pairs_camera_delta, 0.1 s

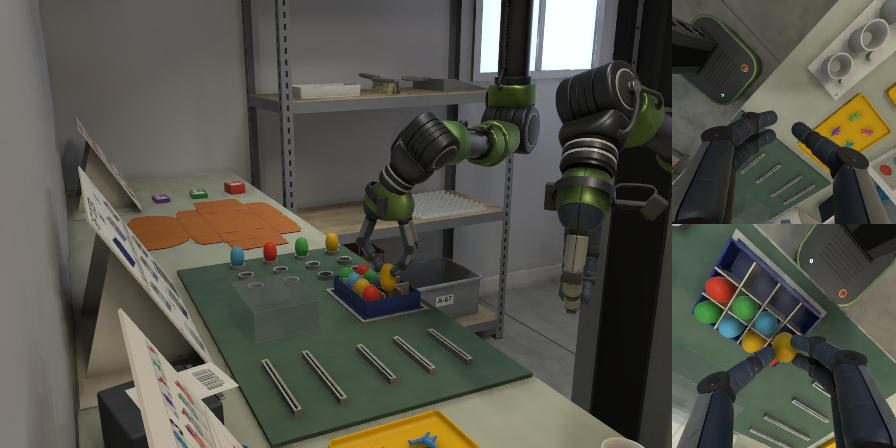R 93 73 1095, 1 96 28, 93 9 -36, 16, tips 0 -18 145, 12 15 146, -12 15 147. L 284 84 730, 2 96 28, -45 25 -86, 16, tips 0 17 146, 12 -16 146, -12 -16 146. Base. Camera 1266, -2 -96 -27

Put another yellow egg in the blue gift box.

R: position x=+1 y=+23 z=+5 rotation rx=-0.3 ry=+0.0 rz=-0.2 grip=-15 thumb thumb_x=+0 thumb_y=+8 thumb_z=-3 index index_x=+0 index_y=-5 index_z=-1 middle middle_x=+0 middle_y=-9 middle_z=-3 | L: position x=+0 y=+0 z=+0 grip=-1 thumb thumb_x=+0 thumb_y=+0 thumb_z=+0 index index_x=+0 index_y=+0 index_z=+0 middle middle_x=+0 middle_y=+0 middle_z=+0 | base forward=+0 left=+0 turn_left=+0.0
